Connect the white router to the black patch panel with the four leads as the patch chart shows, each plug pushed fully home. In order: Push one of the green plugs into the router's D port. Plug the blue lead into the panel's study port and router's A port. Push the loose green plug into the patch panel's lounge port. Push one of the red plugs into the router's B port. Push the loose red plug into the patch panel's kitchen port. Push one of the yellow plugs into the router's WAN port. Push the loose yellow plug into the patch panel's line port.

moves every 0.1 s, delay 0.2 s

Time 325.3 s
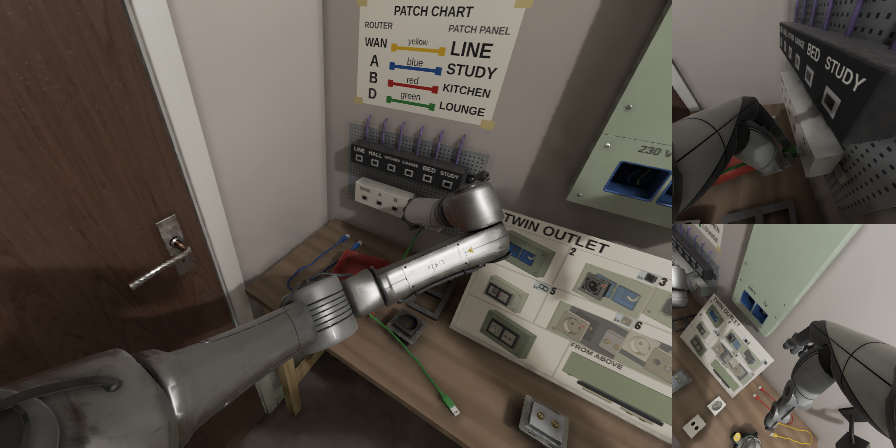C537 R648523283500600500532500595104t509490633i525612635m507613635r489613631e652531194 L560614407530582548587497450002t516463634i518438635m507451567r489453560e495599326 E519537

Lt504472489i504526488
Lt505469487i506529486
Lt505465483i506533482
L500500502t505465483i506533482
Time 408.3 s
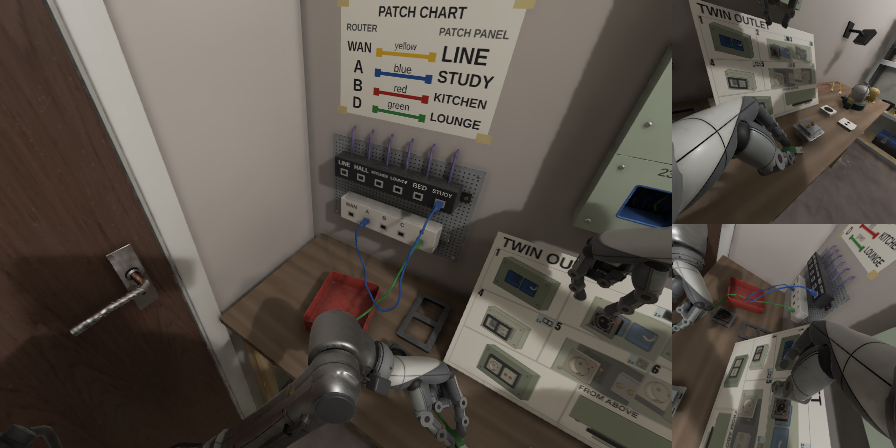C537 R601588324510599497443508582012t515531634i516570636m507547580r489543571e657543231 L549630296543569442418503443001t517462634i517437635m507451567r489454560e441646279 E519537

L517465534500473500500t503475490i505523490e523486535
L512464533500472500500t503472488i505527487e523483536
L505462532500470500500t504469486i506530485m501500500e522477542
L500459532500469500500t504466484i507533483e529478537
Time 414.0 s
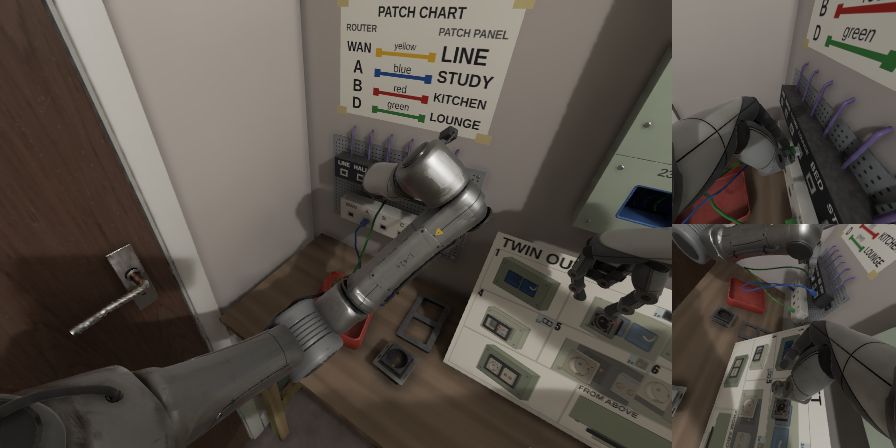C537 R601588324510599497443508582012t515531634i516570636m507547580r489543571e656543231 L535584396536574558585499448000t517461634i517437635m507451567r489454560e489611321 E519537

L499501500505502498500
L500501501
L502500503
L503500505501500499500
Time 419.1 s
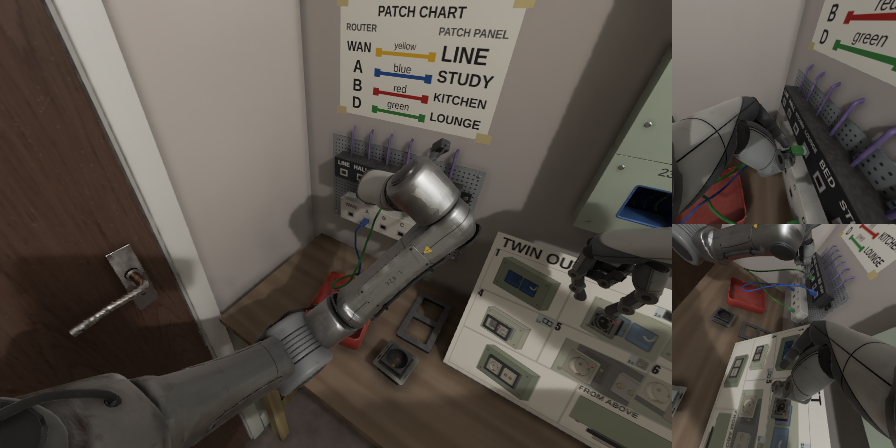C537 R600588324510599497443508582012t515531634i516570636m507547580r489543571e656543230 L533585394540568562584500446002t516463634i517437635m507453580r489457571e484616319 E519537

Lt500501500i500502500
Lt500495498i501507497m500500499r500500499
Lt500494498m500500497r500499498
Lt500493499i501507498r500500497
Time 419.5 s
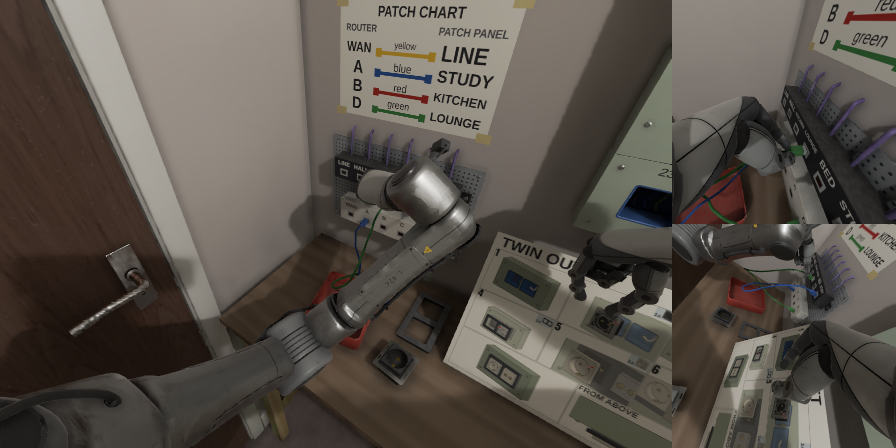C537 R600588324510599497443508582012t515531634i516570636m507547580r489543571e656543230 L533585394540568562584500446000t516462634i517439636m507453580r489457571e485616319 E519537

Lt500493499m500500497r500499497
Lt500493498i501507498m500500497
L499499500t501491497i502509497r500499498
Lt501490497i502510497m500500498
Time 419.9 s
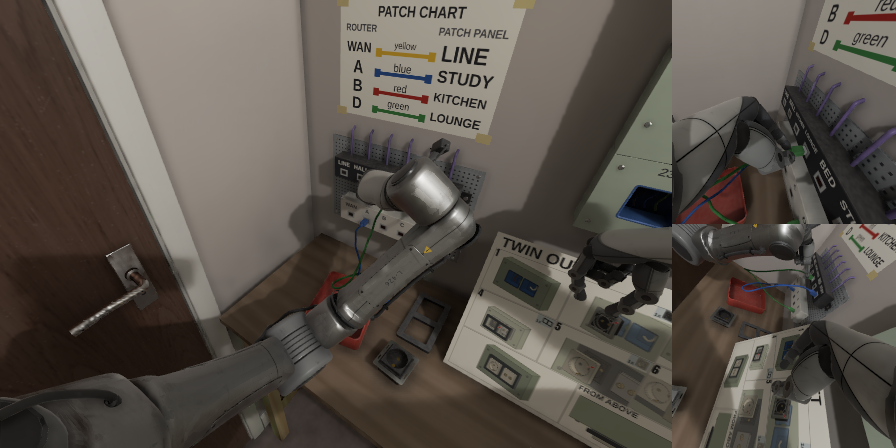C537 R601588324510599497443508582012t515531634i516570636m507547580r489543571e656543230 L533585394540568562584500446000t517460634i518441635m507453576r489456567e485616319 E519537

L499500500t501489497i502511496
L500501500t501488496i502512495
L501501501t501487496i502513495
L502501503t501486495i502514494r500500499
L502501504t501485495i502516494m500500499
L503501506t501484494i503517493
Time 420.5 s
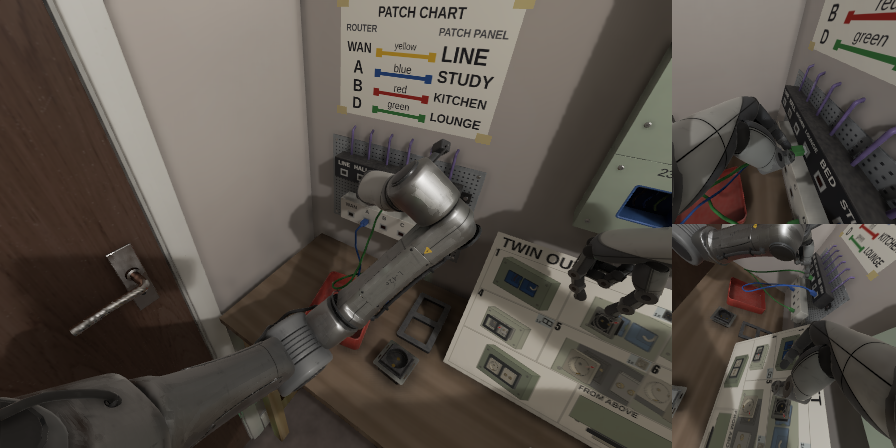C537 R601588324510599497443508582012t515531634i516570636m507547580r489543571e657543231 L533585394539568562584500446000t517459634i518442635m507453574r489455566e485616319 E519537

L504501507t501482494i503518493r500500499
L505501508t502481493i504519492m500500499
L506502509t502480492i504520491
L505502508t502479492i504520491r500500499
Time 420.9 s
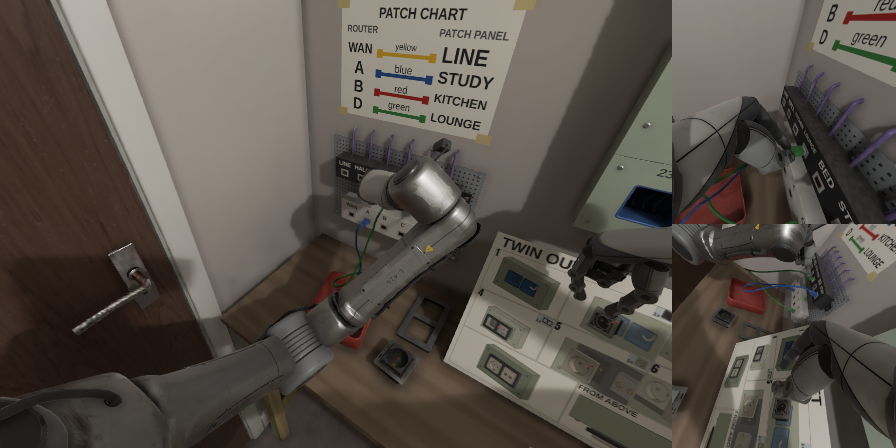C537 R601588324510599497443508582012t515531634i516570636m507547580r489543571e657543232 L534585395540568562584500446000t517459634i518442635m507453573r489455565e486616320 E519537

Lt502478491i504521490m500499499
Lt502477491i504522490
Lt502480492i504520491
Lt501485495i502515494
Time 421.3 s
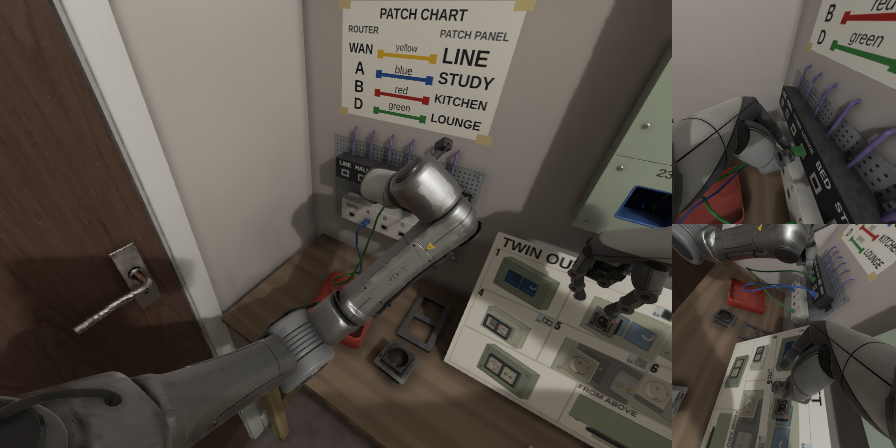C537 R601588325510599497443508582012t515531634i516570636m507547580r489543571e657543232 L534585396539568562584500446000t517459634i518443635m507452572r489455564e486615321 E519537

Lt501490497i502510496m500501501r500500501
hold
Lt501488496i502512495m500501502
L503503505t501487496i502513495m500500501r500500501
L501503502t501486496i502515495
L499503500t501485495i503516494
L497502497t501484494i503517493
L497502497t502483493i504519492m500500499r500500499
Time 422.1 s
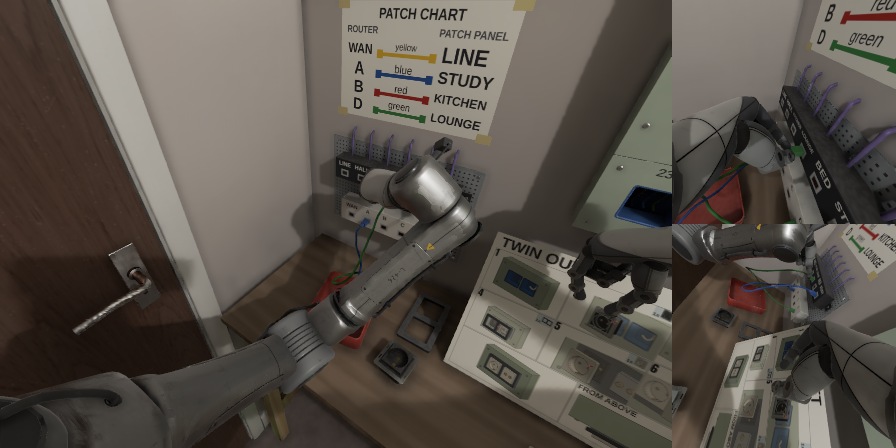C537 R601588324510599497443508582012t515531634i516570636m507547580r489543571e657543232 L534585396540568562584500446000t517459634i518442635m507453574r489455565e486615320 E519537

Lt502482493i504519492
Lt501487495i501515494
Lt500493498i497508497
Lt500495499i497506498m500500502r500500502
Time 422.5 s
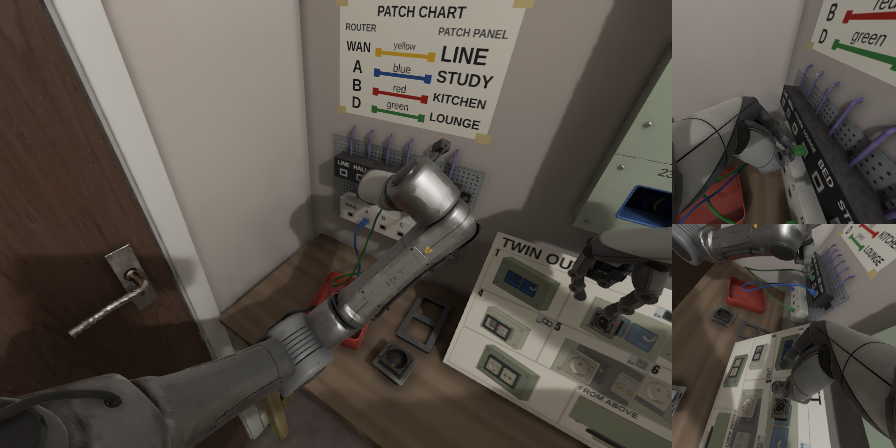C537 R601588324510599497443508582012t515531634i516570636m507547580r489543571e656543230 L533585394540568562584500446000t517458634i522443636m507453573r489455565e485616318 E519537

hold
hold
Lt500493498m500500502r500501501
L500502501
L501502503
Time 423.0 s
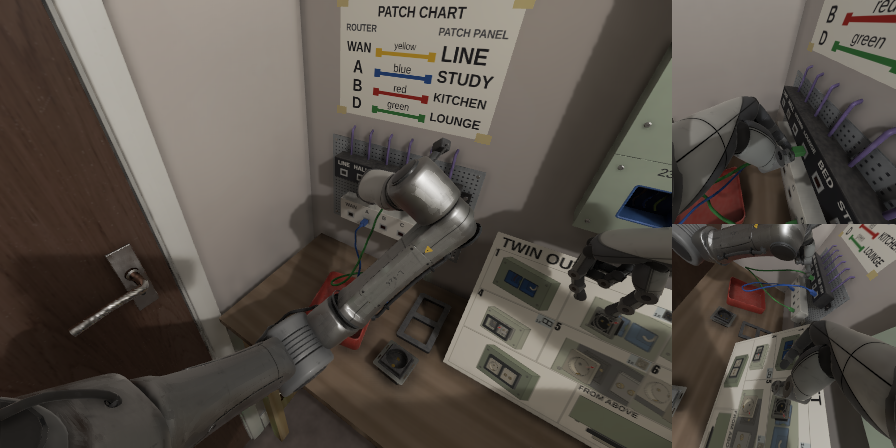C537 R601588324510599497443508582012t515531634i516570636m507547580r489543571e656543231 L533584394540567562584500446000t517458634i518443636m507453575r489455566e485616318 E519537

L503503505
L504503506
L504503507
hold
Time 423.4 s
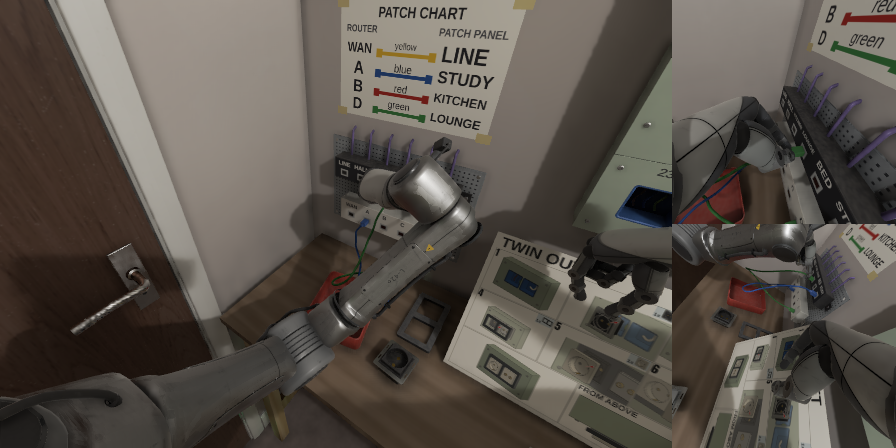C537 R601588324510599497443508582012t515531634i516570636m507547580r489543571e657543231 L534584395540568562584501446000t517458634i518443636m507453576r489456567e486616319 E519537

hold
L500501501
hold
hold
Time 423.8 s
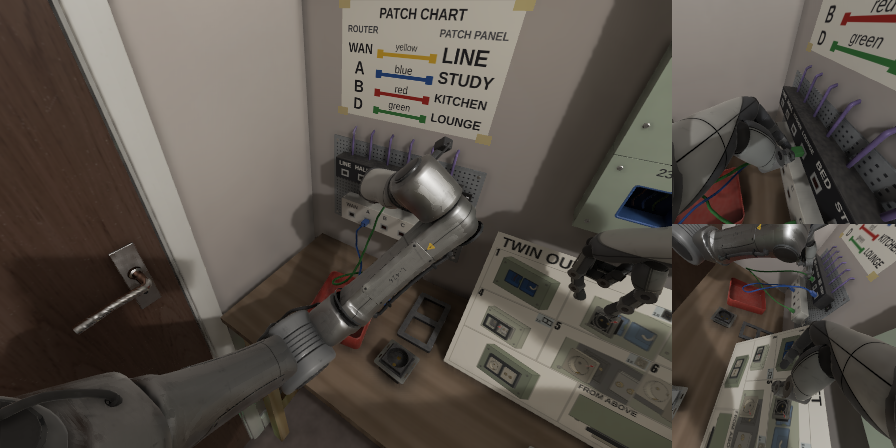C537 R601588324510599497443508582012t515531634i516570636m507547580r489543571e657543232 L534584396539568562584500446000t517458634i518443636m507453576r489456567e487615320 E519537

hold
hold
L499499500
hold
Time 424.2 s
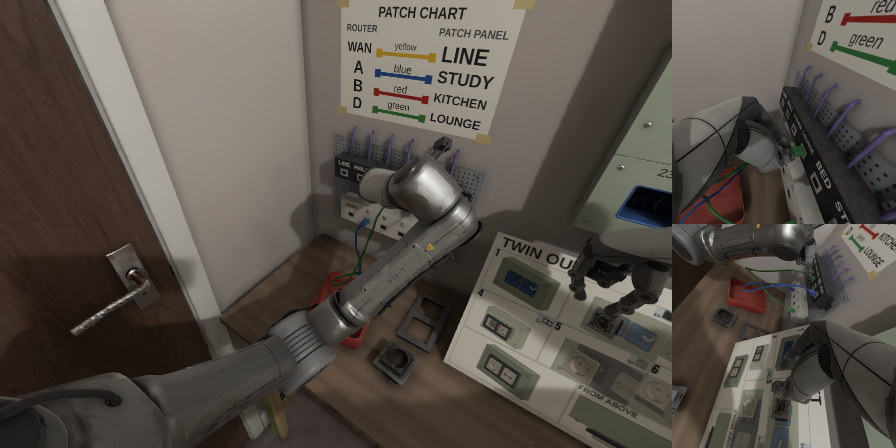C537 R601588324510599497443508582012t515531634i516570636m507547580r489543571e657543231 L534584395540568562584500446000t517458634i518443636m507453576r489456567e486615319 E519537

L499500500
hold
L498499499
Lt500494498i501508497r500500501
Lt500494498
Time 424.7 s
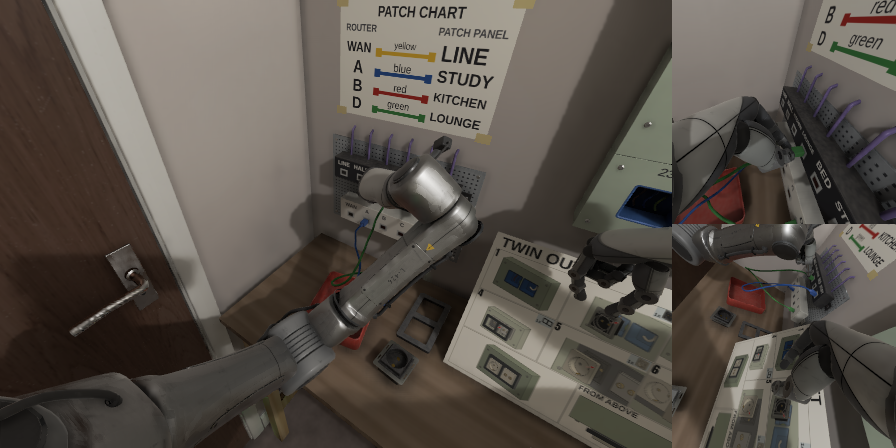C537 R601588324510599497443508582012t515531634i516570636m507547580r489543571e656543231 L533584395540568562584500446000t517458634i518442636m507453576r489456567e486615319 E519537

Lt500495498
hold
L501501502t500496499i501505499
L504504506t499503500i500497500m500500502r500500502
L505505507t498510500i498489500m500500504r500500503
Lt498512501i498485501r500500503
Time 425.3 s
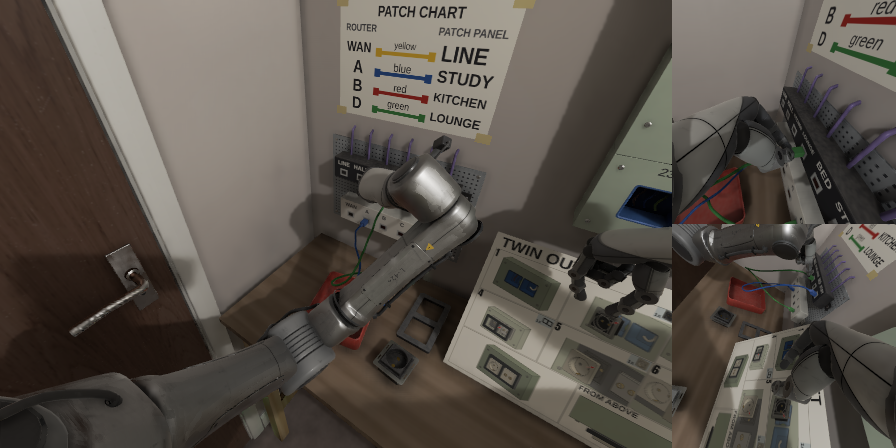C537 R601588324510599497443508582012t515531634i516570636m507547580r489543571e656543230 L533584395539568562584500446000t517457633i518444635m507453576r489456568e486615319 E519537

L504504507t497514502i498485501
Lt497516503
Lt497517504i500498500
Lt497518504i500501500
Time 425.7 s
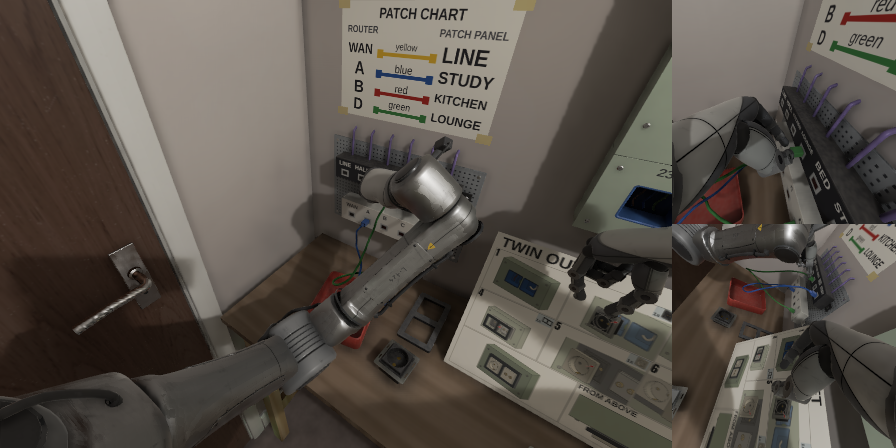C537 R601588324510599497443508582012t515531634i516570636m507547580r489543571e657543232 L534584396540568562584500446000t517458631i516431636m507453580r489456571e487615320 E519537

Lt496519504
Lt499504501
Lt501495499
R496497497500500499500 Lt501492499
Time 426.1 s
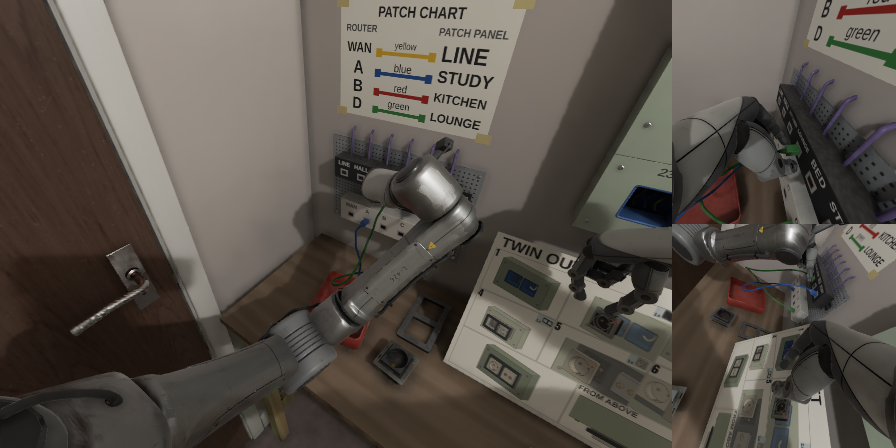C537 R601588324510599497443508582012t515531634i516570636m507547580r489543571e656543231 L535586397540568562584500446018t514476635i516429636m507453580r489456571e486615319 E519537

L497498498500500500500
L497498498
L497496496
L495493493
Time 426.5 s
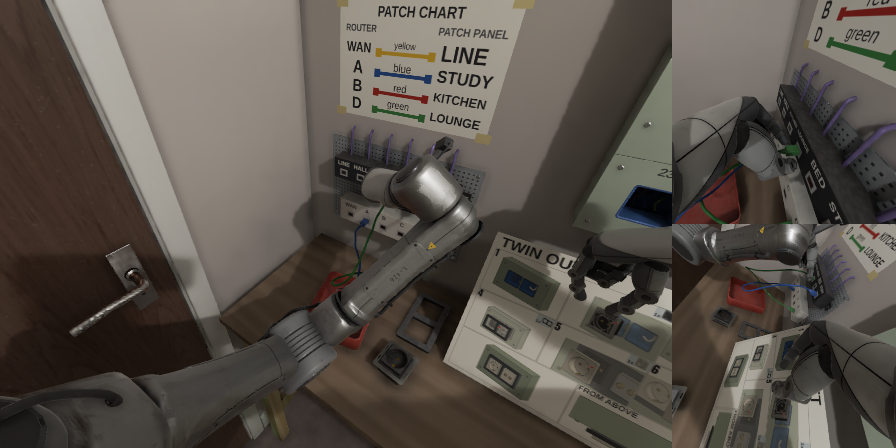C537 R600588324510599497443508582012t515531634i516570636m507547580r489543571e656543231 L535585397540568562584500446013t515470635i516430636m507453580r489456571e486615319 E519537

L491490488
L487487483
L485485479
L483484476e504502495
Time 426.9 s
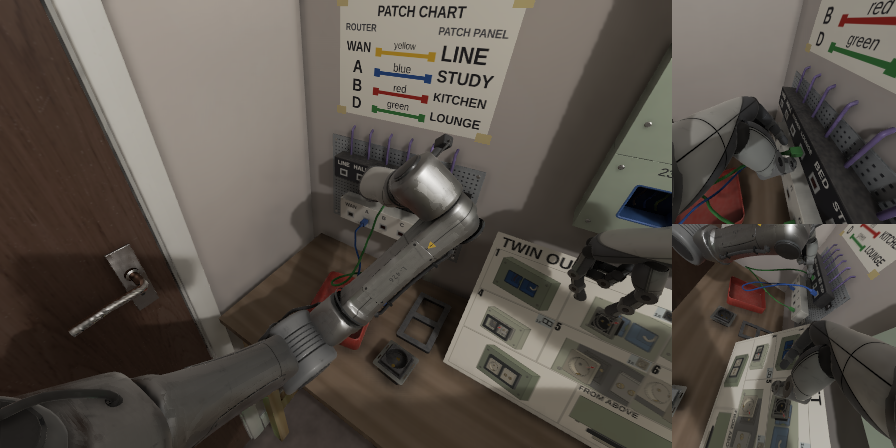C537 R600588324510599497443509582012t515531634i516570636m507547580r489543571e656543231 L533583394539568562584500446012t515470635i516430636m507453580r489456571e486615319 E519537

L482486475e513505487
L484488477e520506481
L487490481e519504482
L490492487e514501487
